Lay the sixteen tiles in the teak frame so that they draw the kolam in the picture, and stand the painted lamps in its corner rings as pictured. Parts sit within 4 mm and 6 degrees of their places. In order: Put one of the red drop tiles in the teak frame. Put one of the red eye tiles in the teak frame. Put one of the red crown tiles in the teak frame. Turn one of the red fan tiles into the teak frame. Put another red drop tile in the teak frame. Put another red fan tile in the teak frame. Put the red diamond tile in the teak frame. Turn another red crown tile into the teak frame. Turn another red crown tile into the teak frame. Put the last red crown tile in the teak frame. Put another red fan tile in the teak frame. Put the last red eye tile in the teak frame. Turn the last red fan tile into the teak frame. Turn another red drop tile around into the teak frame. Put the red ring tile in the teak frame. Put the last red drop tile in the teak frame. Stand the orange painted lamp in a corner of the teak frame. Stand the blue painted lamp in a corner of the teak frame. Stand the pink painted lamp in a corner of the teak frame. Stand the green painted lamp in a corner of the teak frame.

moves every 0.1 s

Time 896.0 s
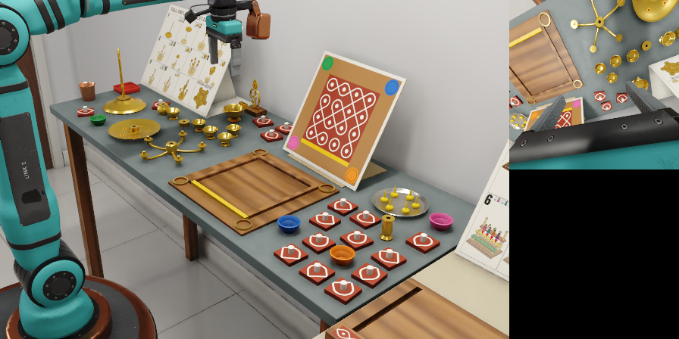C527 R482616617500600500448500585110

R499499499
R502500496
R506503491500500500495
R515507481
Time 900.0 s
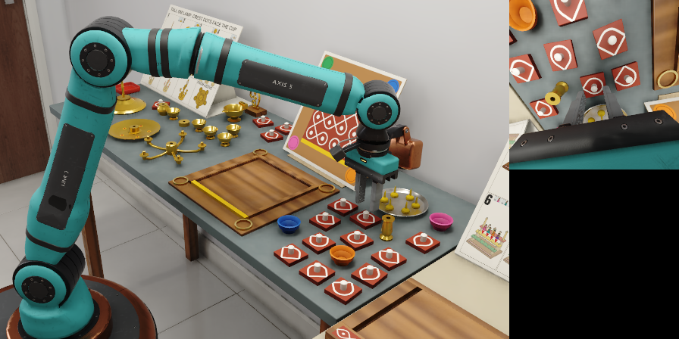C527 R564663524500600500440500580033

hold
R499502500
R498507500
R498512500
R498515501
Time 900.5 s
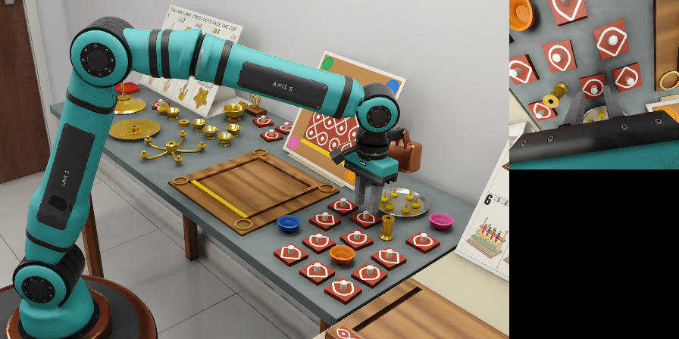C527 R564665524500600500440500580033

R499513501
R499510501
R499505500
hold
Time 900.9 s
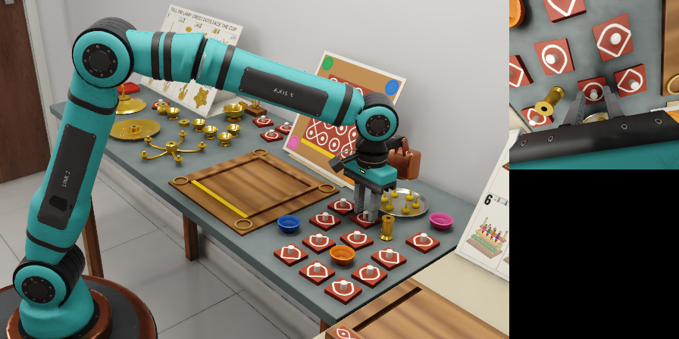C527 R564669524500600500440500580033

hold
R499498500500500500467
hold
hold
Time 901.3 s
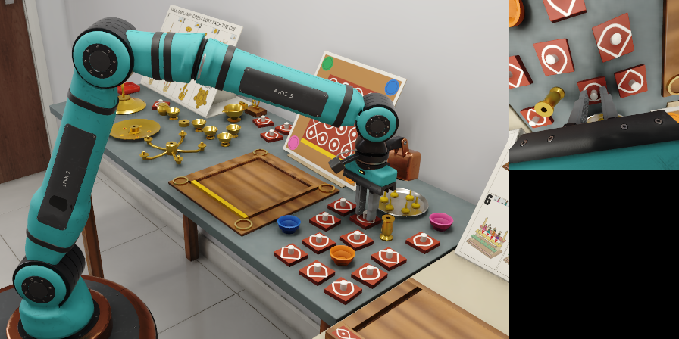C527 R564670524500600500440500580013

hold
hold
hold
R499491501
R498483502
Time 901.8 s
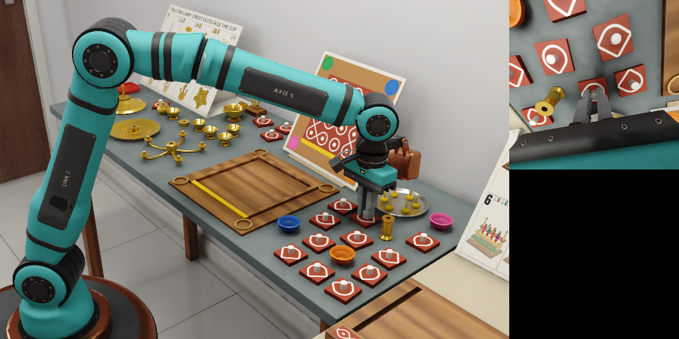C527 R564668524500600500440500580011

R492472507
R483467516
R469470531500499500500
R458479545
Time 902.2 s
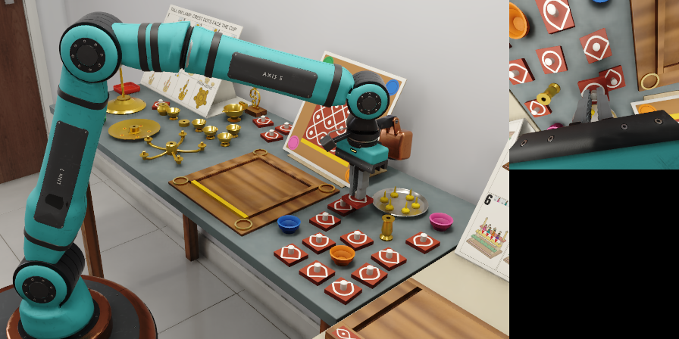C527 R558659531500600500440500580011

R449489553500498500500
R446495557
R444498557501499500500
R444499558501499500500
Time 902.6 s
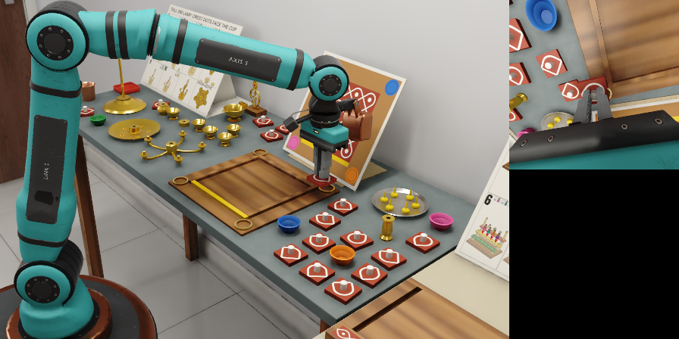C527 R539657550500600499439501579011

R445499558
R445499558
R445499558501499500500
R445499557
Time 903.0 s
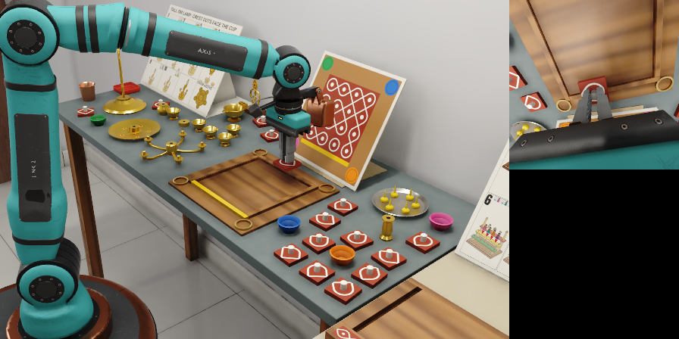C527 R520657570501600499438501578011

R449501553501499501500
R455505546
R467511534
R478513523
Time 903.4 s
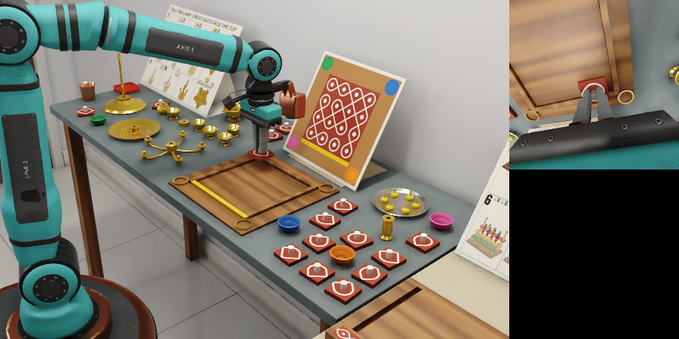C527 R505660585500600500437500578011

R489513512501500500500
R496510505
R499507501
R500504500
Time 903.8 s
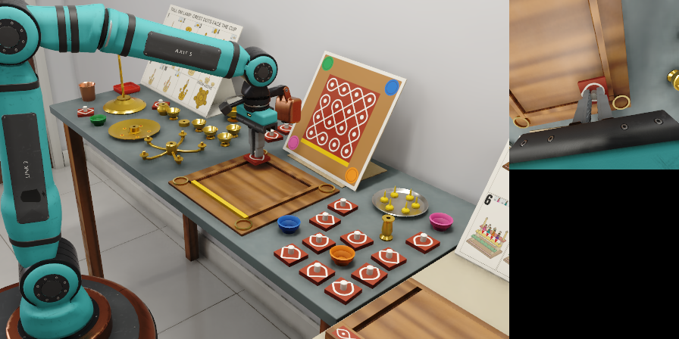C527 R503663587500600500437500578011

R499501499
hold
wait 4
R500499500
hold
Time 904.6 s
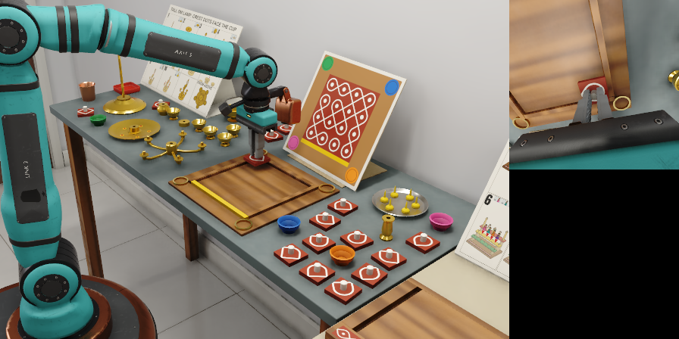C527 R503664587500600500437500578011

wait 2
R499499499
R500501499500499500500
R500503499500498500500
R500503500
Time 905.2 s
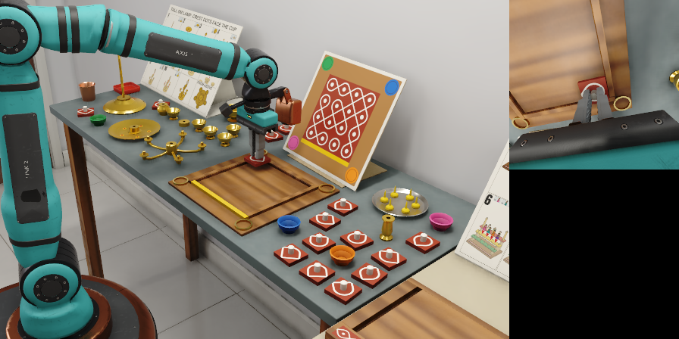C527 R504664587500600500437500577011

R499503500
R499503501
R499505501
R500505501
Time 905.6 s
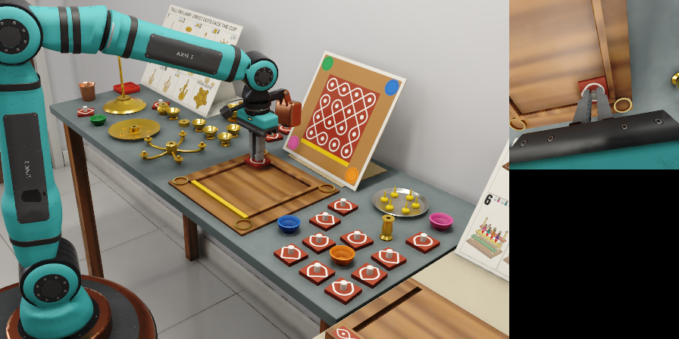C527 R504666587500600500436500577011

R499505500
R499503500
hold
hold
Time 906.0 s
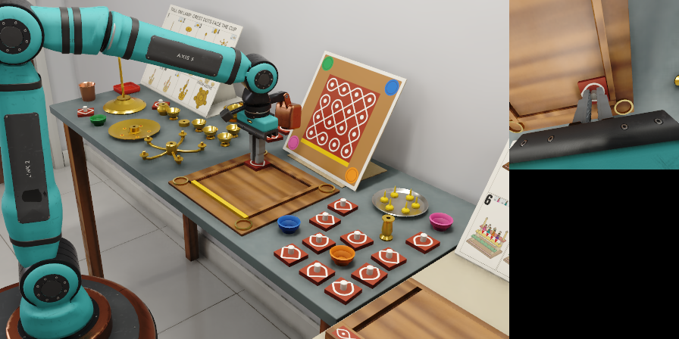C527 R504668587500600500436500577011

R499500500500500500521
hold
hold
hold
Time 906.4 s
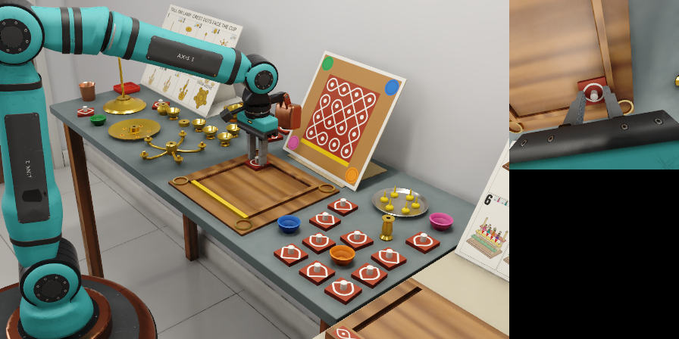C527 R504668587500600500436500577032

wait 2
R500491499500495500500
R500482501500488500500
R502474511500477500500
R504472524500466500500
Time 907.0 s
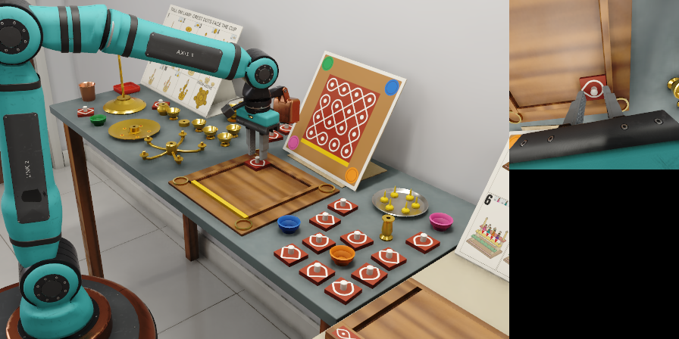C527 R504663588500600500427500568032

R509478545500456500500
R513486561500451500500
R515493573500449500500
R516498576500449500500
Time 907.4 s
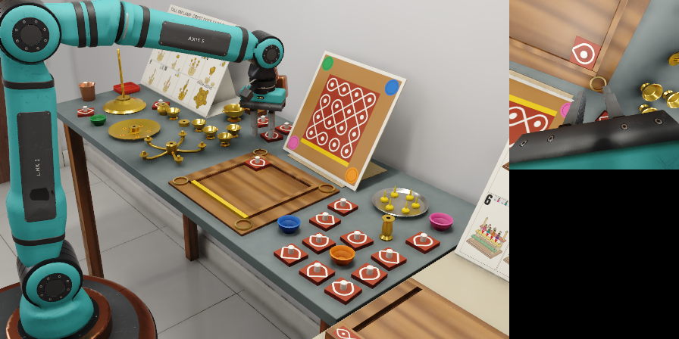C527 R508657607500600499402500518032

R514500572501451500500
R513503565501455500500
R510507549501466500500
R507510534501477500500
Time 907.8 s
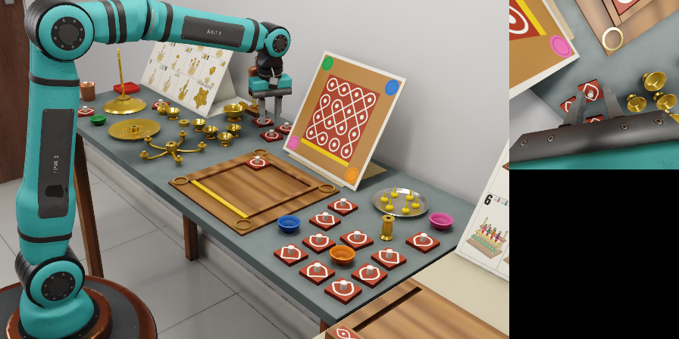C527 R513658630500600499407500464032

R503511517501488500500
R501509507
R500507501
hold
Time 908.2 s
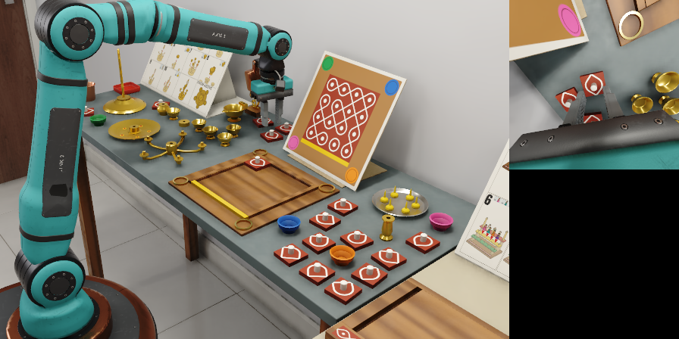C527 R514662635500600500411500454032

R499501499
hold
R499499499
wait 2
R500502499
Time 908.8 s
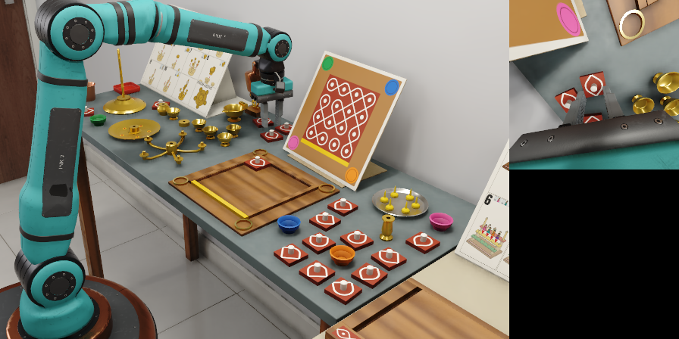C527 R514663635500600500411500454032

R500506499
R500512499
R499515499
R499514499
